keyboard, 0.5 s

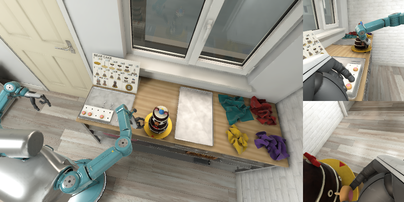R 16 1158 454, 74 58 34, 1 50 -87, 14, tips 15 26 124, 16 66 125, 6 45 64. L -696 1043 508, 34 75 -57, -92 14 -36, 44, tips 15 -6 124, 15 -87 126, 6 -44 75. Base. Camera 1263, 6 87 49, 100 -7 0

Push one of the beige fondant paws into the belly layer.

R> d10 f4 w1 x14
